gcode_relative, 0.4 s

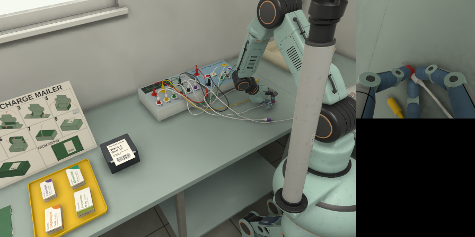R 344 -185 13, -14 -70 -71, 13 69 -71, 11, tips 0 -17 146, 11 1 145, -12 2 144. Base. Camera -297 667 785, 67 -35 -65, -51 -86 -6

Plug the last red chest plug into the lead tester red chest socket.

G91 G1 X-0.5 Y1.1 Z20.9 A0.0 B0.0 C0.0 S0.0
